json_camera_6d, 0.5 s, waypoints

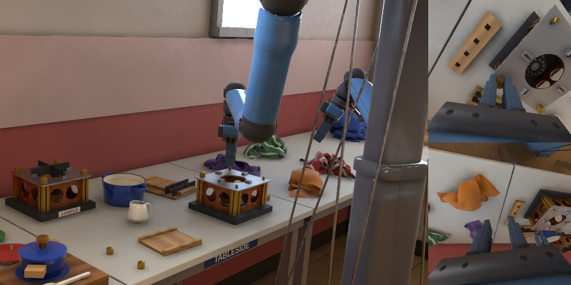R 353 -20 1892, -46 82 35, -35 19 -92, 34. L 53 59 1855, -7 97 23, -19 21 -96, 17. Base. Camera 613, 7 -97 -23
{"right": {"position": [0.353, -0.020, 1.892], "rotation": [0.817, 0.541, -0.202, -0.353, 0.191, -0.916], "gripper": 0.034}, "left": {"position": [0.053, 0.059, 1.855], "rotation": [0.980, 0.108, -0.165, -0.185, 0.211, -0.960], "gripper": 0.017}, "base": [0.000, 0.000, 0.000]}

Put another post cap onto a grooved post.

{"right": {"position": [0.353, -0.020, 1.892], "rotation": [0.817, 0.540, -0.201, -0.351, 0.190, -0.917], "gripper": 0.034}, "left": {"position": [0.053, 0.065, 1.855], "rotation": [0.980, 0.108, -0.167, -0.186, 0.211, -0.960], "gripper": 0.000}, "base": [0.000, 0.000, 0.000]}
